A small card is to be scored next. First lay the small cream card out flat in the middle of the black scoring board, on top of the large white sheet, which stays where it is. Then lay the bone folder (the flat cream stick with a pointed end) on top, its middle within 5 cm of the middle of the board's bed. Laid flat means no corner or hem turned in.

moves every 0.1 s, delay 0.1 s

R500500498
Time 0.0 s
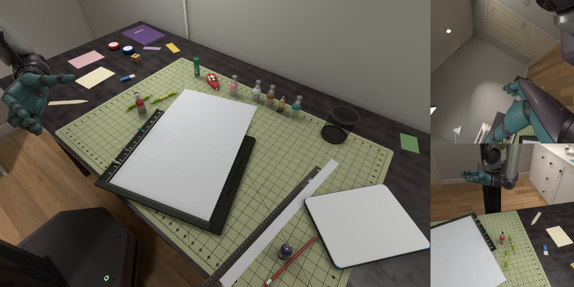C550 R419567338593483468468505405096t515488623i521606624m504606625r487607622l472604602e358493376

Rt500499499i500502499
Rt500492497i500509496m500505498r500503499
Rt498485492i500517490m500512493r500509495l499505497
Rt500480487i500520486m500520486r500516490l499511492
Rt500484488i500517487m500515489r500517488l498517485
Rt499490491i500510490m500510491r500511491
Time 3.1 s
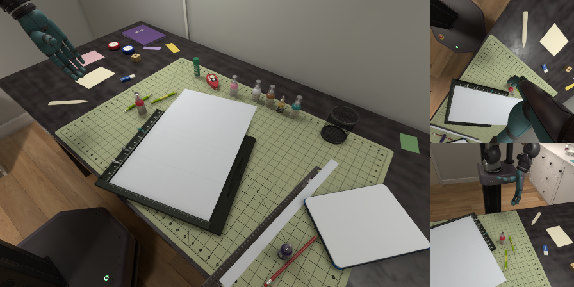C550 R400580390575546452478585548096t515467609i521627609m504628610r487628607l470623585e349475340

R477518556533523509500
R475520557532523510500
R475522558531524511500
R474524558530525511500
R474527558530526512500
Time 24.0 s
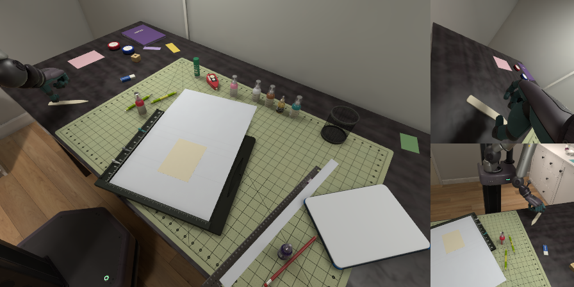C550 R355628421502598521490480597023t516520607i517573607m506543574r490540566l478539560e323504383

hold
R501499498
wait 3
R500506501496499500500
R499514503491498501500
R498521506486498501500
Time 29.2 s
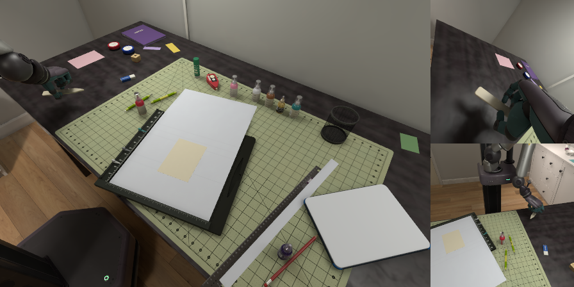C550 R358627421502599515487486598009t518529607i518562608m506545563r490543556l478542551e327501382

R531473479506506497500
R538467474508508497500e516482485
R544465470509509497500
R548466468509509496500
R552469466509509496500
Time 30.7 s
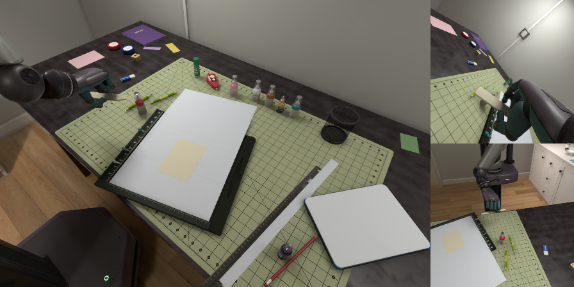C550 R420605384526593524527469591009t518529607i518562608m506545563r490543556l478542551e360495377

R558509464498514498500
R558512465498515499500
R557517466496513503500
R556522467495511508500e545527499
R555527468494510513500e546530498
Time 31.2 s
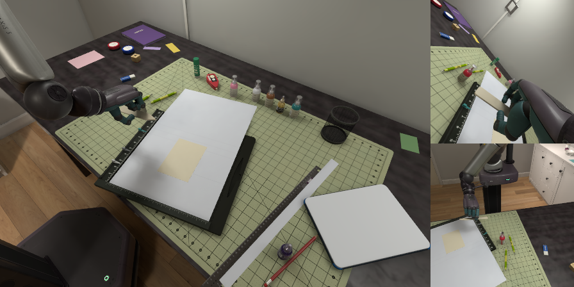C550 R445610370529594516544472585009t518529607i518562608m506545563r490543556l478542551e378504379

R554532470494510516500e547533496
R550535472493510517500e544534494
R545536475493510517500e541535493
R538535478494509515500
R531534482495507511500
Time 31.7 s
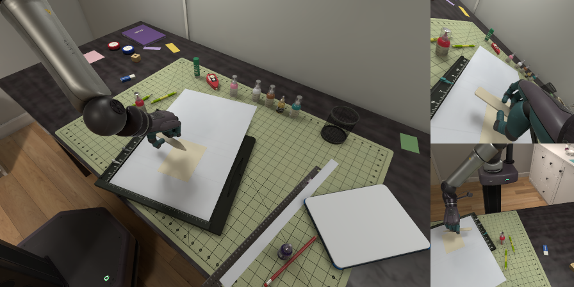C550 R465624358508600504560492580009t518529607i518562608m506545563r490543556l478542551e397517378

R523532486497504507500
R515530491
R509525494
R503520497t499505497
R501512499
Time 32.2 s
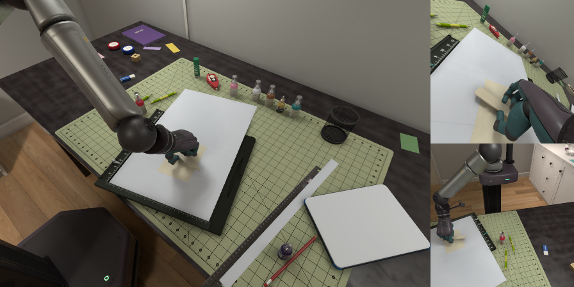C550 R473637354499600501564500577009t518529607i518562608m506545563r490543556l478542551e408529374

R500506499
R499502499500500499500
hold
hold
R499499500
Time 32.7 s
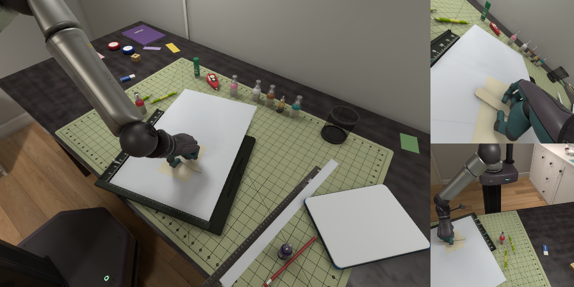C550 R473640353500600500564500577008t517530607i518562608m506545563r490543556l478542551e409531374

hold
hold
R499499501
hold
hold
hold
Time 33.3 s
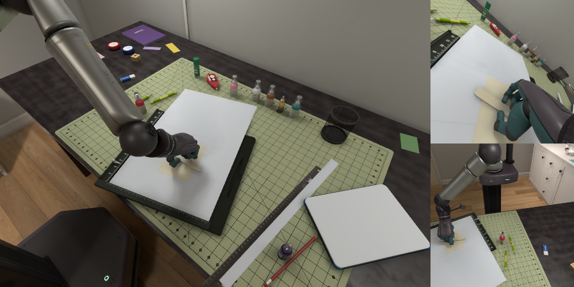C550 R473639354500600500564500577008t517530607i518562608m506545563r490543556l478542551e409531374

hold
Rt500503498i501496498
Rt501500500i500499500
Rt500498500i500502500
Rt499495501i499504500
Rt498489499i498512499m500499503r500499502l500499501
Rt499492499m500500506r500496504l501497503
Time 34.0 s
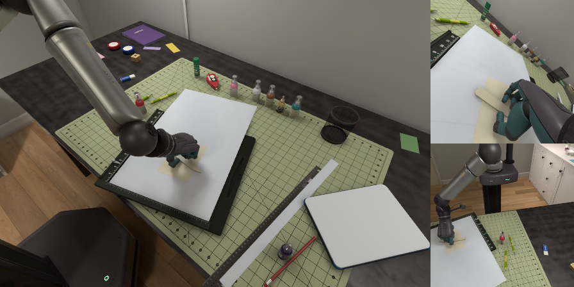C550 R473639354500600500564500577014t517526608i518565608m506545563r490543556l478542551e409531374

Rt500496499i499506499m500500506r500499505l500499504
Rm500500506r500499503l500499503
R499495499m500499505r500501504l501499505
R499486499m500499504r500500504
R496475499i500501500l501500504e490486503
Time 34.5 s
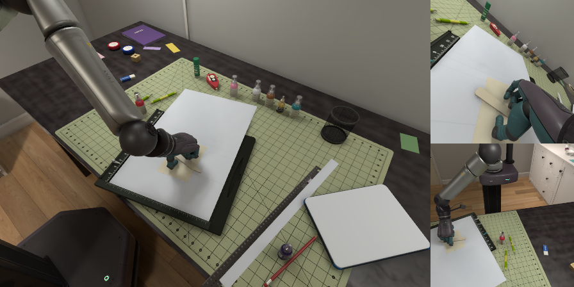C550 R473639354500600500564500577023t517520606i516574607m506543572r490541562l479539557e409531374

R492466498500500498500r500500502l500500502
R484460496501500494500t499496500i499504500
R475456493503500489500r500499501
R468454491504500485500t499494503i499505503r500499501
R463453490504500483500
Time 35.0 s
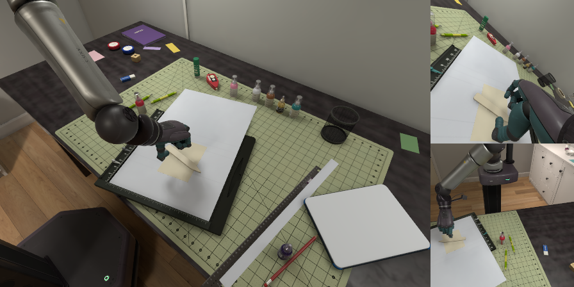C550 R468624353508600502564493577028t516517607i516577608m506543574r490541565l479539559e402521375

R463455490504500483500t499495506i499504506m500500501e467464498
R465459490504500485500
R469464491504500487500t500497505i500503505
R473469492503500489500t500498503i500502503
R480477494502500491500
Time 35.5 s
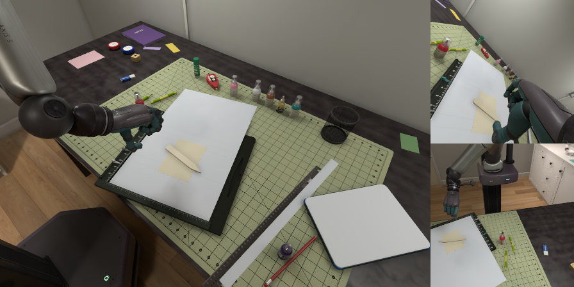C550 R455607349530595508560475576038t515510614i515583616m506543574r490540566l479539559e389505374

R488486496
R495494498501500498500
hold
hold
hold
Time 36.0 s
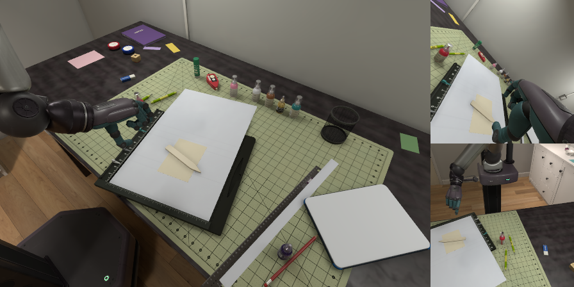C550 R451602348536593509559470575039t515510615i515584617m506543574r490540566l479539559e385501372

hold
hold
hold
hold
hold
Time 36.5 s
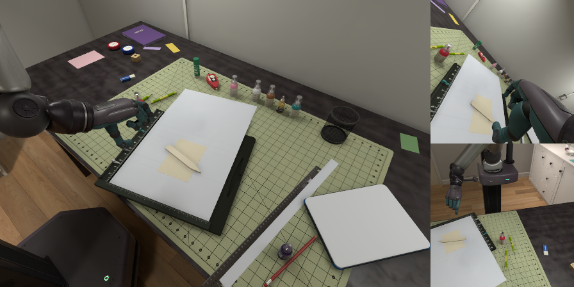C550 R451602348536593509559470575039t515510615i515584617m506543574r490540566l479539559e385501372

hold
hold
hold
hold
hold
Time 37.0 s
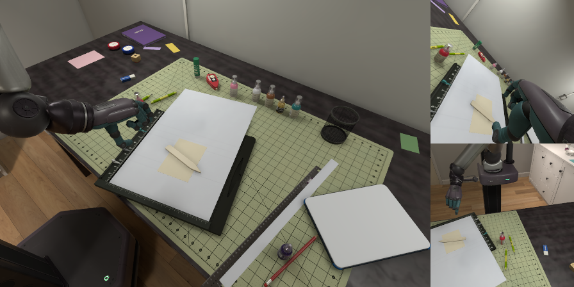C550 R451602348536593509559470575039t515510615i515584617m506543574r490540566l479539559e385501372

done
